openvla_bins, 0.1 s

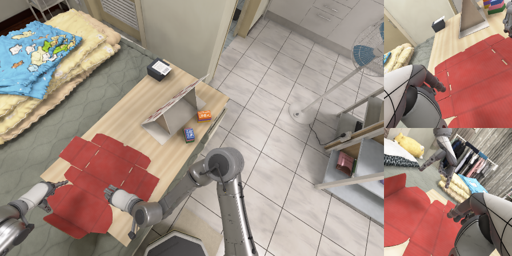R -326 323 806, -35 29 89, -82 -55 -15, 104, tips 9 -10 133, 25 111 135, 6 113 135, -11 113 131. L -584 294 783, -6 44 90, -25 86 -43, 73, tips 9 10 133, 16 -111 135, 7 -47 80, -11 -44 71. Base. Camera 1140, 11 -42 -90

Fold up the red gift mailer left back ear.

128 128 128 128 128 128 217 128 128 128 126 127 128 127 106 119 127 109 126 128 128 128 128 128 128 180 128 128 128 128 128 128 128 128 128 128 128 128 128 128 128
